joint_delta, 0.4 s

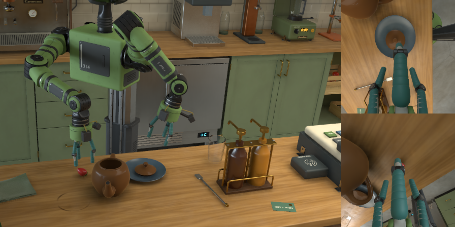R joints 85 -13 -102 67 -95 72 -126, 444 169 66, 8 10 -99, 47 -88 -5, 62. L joints 133 6 118 132 70 56 35, 264 403 153, 13 -22 -97, -47 -87 13, 70. Torso joints 827. Camera 1703 1117 999, -82 -39 -42, -45 89 7

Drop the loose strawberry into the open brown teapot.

R483490486476494485354500
